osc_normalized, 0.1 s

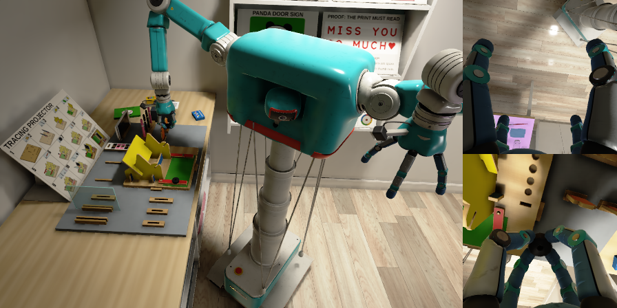R 158 -499 146, -1 0 -100, -99 -11 1, 21, tips 0 -17 123, 17 0 122, 0 18 122, -17 0 123. L 265 391 464, 0 0 -100, 0 -100 0, 126, tips 0 73 123, 73 0 123, 0 -73 123, -73 0 123. Base. Camera 829 377 862, -61 -47 -63, -62 78 2

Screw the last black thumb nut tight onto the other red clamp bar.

[0.031, 0.134, -0.073, -0.005, 0.003, 0.193, 0.89, 0.000, 0.000, 0.000, 0.000, 0.000, 0.000, 0.000, 0.000, 0.000, 0.000, 0.000, 0.000, 0.000, 0.000, 0.000, 0.000, 0.000, 0.000, -1.00, 0.000, 0.000, 0.000, 0.000, 0.000, 0.000, 0.000, 0.000, 0.000, 0.000, 0.000, 0.000, 0.000, 0.000, 0.000]
